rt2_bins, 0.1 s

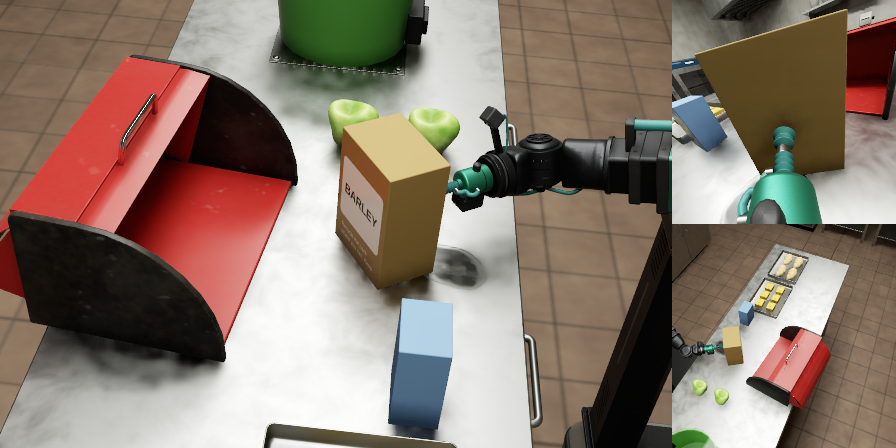R 14 -634 95, 54 -84 0, -84 -54 0, 0. Camera 1046 -711 911, -76 -3 -65, -9 99 6

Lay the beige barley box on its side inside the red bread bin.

0 130 125 128 128 128 128 255
